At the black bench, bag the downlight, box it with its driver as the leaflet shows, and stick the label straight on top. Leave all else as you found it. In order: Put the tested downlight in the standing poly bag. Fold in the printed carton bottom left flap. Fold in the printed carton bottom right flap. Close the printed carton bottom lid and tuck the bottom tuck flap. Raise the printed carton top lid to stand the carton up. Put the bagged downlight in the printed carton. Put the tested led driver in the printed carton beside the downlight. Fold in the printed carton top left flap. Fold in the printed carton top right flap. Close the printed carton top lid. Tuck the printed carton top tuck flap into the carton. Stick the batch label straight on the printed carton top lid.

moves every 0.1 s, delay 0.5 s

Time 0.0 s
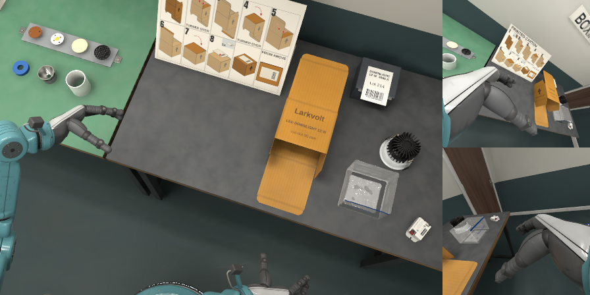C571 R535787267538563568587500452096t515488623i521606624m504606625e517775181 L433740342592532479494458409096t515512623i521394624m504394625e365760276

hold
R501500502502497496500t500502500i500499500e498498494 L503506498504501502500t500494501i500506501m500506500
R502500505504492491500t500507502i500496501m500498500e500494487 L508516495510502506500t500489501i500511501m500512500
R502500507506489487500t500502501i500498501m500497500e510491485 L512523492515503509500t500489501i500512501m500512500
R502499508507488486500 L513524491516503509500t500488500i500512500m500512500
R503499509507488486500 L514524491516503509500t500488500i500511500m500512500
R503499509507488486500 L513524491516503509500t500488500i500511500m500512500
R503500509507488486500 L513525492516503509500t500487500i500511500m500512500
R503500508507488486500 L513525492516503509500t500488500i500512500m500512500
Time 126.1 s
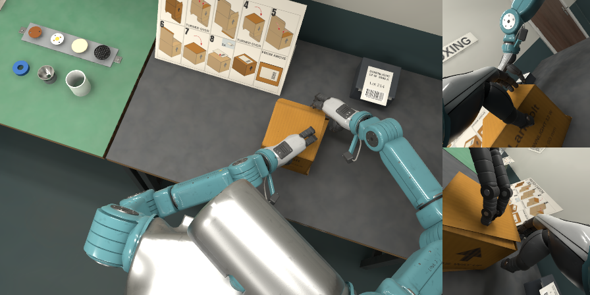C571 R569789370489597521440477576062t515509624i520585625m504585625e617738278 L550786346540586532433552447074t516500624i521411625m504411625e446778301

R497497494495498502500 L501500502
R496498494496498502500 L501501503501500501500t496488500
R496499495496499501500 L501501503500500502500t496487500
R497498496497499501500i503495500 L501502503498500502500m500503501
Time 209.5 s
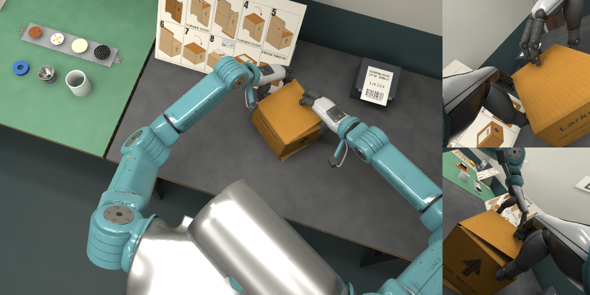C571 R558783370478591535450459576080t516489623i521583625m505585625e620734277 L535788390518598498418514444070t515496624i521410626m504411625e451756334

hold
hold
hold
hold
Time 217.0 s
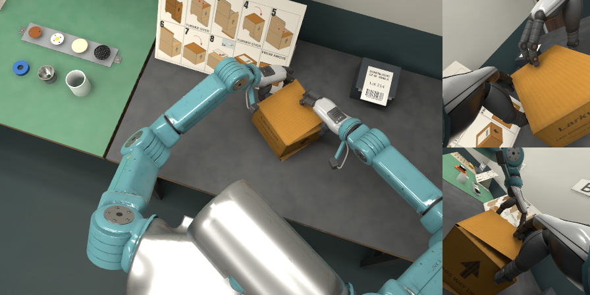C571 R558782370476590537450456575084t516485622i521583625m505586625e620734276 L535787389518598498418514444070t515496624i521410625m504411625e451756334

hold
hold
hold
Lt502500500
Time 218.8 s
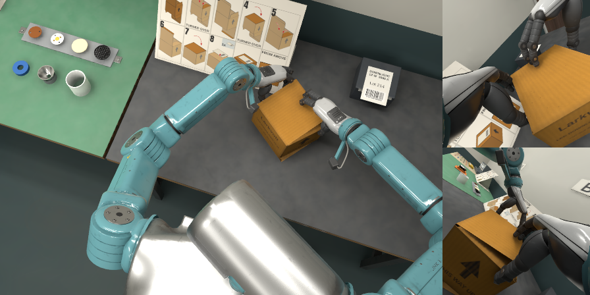C571 R558782370476590537450456575084t516485622i521583625m505586625e620734276 L535787389518598498418514444070t515496624i521410626m504411625e451756334

Lt502500499
hold
Li510503500
hold
Li510503501
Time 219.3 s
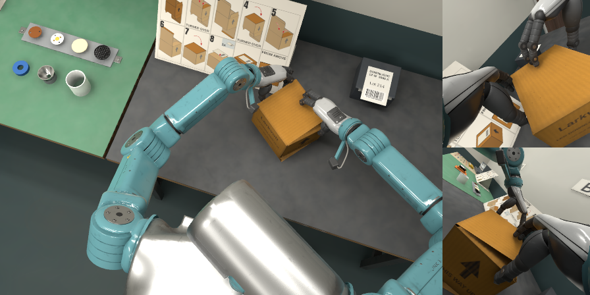C571 R558782370476590537450456575084t516485622i521583625m505586625e620734276 L535787389518598498418514444070t515496625i521411625m504411625e451756334

Lt501500500
Li510503501
hold
hold
hold
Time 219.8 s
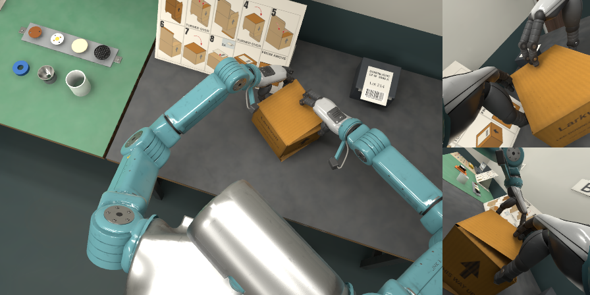C571 R558782370476590537450456575084t516485622i521583625m505586625e620734276 L535787389518598498418514444070t515496624i521411625m504411625e451756334

Lt502500501
hold
hold
Li510504500
hold
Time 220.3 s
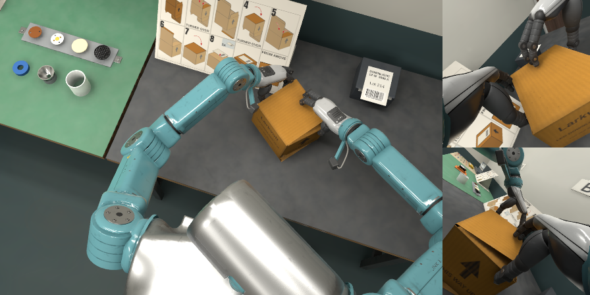C571 R558782370476590537450456575084t516485622i521583625m505586625e620734276 L535787389518598498418514444070t515496624i521410626m504411625e451756334

Li509505500
hold
hold
hold
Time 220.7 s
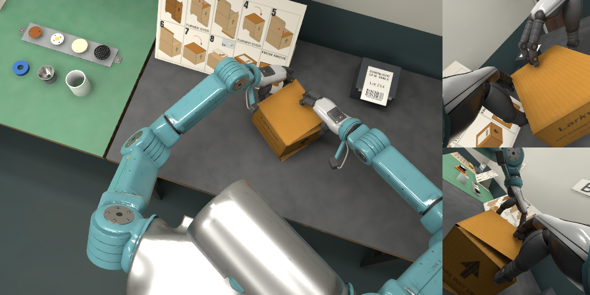C571 R558782370476590537450456575084t516485622i521583625m505586625e620734276 L535787389518598498418514444070t515496625i521410626m504411625e451756334

Li510503500
hold
Lt501499499
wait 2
Li510503501
hold
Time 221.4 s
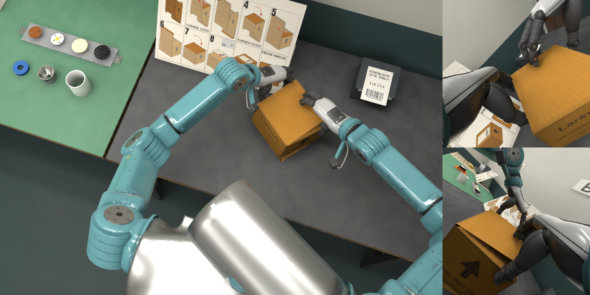C571 R558782370476590537450456575084t516485622i521583625m505586625e620734276 L535787389518598498418514444070t515496625i521411625m504411625e451756334

Lt502500501
hold
hold
hold
hold
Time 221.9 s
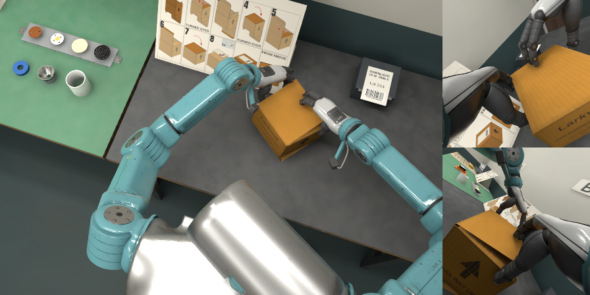C571 R558782370476590537450456575084t516485622i521583625m505586625e620734276 L535787389518598498418514444069t515495624i521411625m504411625e451756334

hold
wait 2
Lt501500500
hold
hold
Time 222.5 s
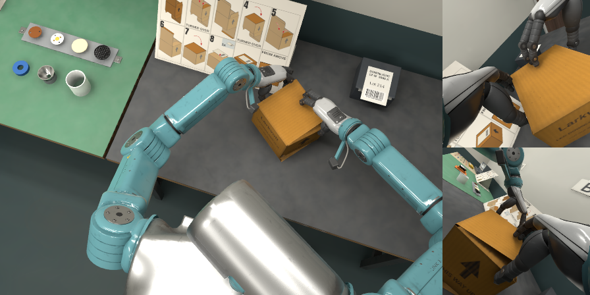C571 R558782370476590537450456575084t516485622i521583625m505586625e620734276 L535787389518598498418514444070t515496625i521410625m504411625e451756334

hold
hold
Li509505500
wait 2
Lt502500499
hold
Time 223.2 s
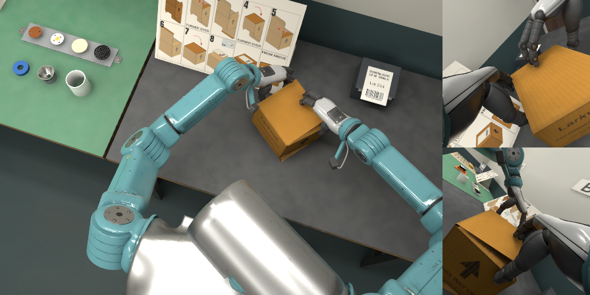C571 R558782370476590537450456575084t516485622i521583625m505586625e620734276 L535787389518598498418514444070t515496625i521411625m504411625e451756334

Li510503501
hold
hold
Lt502500501
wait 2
